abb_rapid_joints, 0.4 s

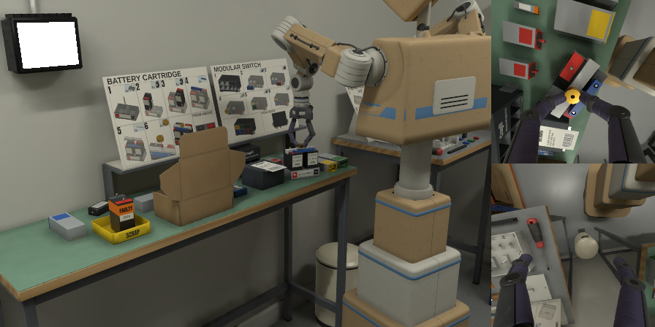R joints -44 136 27 117 -52 16 61, 341 -377 177, 0 0 -100, 0 100 0, 126, tips 0 -74 146, 0 74 147. L joints 113 9 -133 94 -50 19 -160, 410 168 132, 0 0 -100, -89 -45 0, 18, tips 0 17 145, 0 -17 146. Torso joints 621. Base. Camera -1062 1305 602, 82 -50 -28, -52 -85 -2
T_ROB_R: MoveAbsJ [-44.3,135.9,26.7,117.2,-51.9,15.6,60.8], vmax, fine, tool0;
T_ROB_R: g_MoveTo 126.1;
T_ROB_R: Set_thumb [0.0,-74.4,146.1];
T_ROB_R: Set_index [0.0,73.6,146.7];
T_ROB_L: MoveAbsJ [112.6,9.3,-133.0,94.2,-49.6,19.3,-159.6], vmax, fine, tool0;
T_ROB_L: g_MoveTo 17.7;
T_ROB_L: Set_thumb [0.0,16.9,145.1];
T_ROB_L: Set_index [0.0,-17.4,146.0];
Set_torso [620.8];
Set_base [0.0,0.0,0.0];

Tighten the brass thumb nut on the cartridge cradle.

T_ROB_R: MoveAbsJ [-44.3,135.9,26.7,117.3,-51.9,15.6,60.8], vmax, fine, tool0;
T_ROB_L: MoveAbsJ [110.9,10.8,-129.5,93.4,-53.4,18.1,-141.8], vmax, fine, tool0;
T_ROB_L: g_MoveTo 29.3;
T_ROB_L: Set_thumb [0.0,24.0,145.8];
T_ROB_L: Set_index [0.0,-24.1,146.5];
Set_base [0.0,-0.1,0.0];
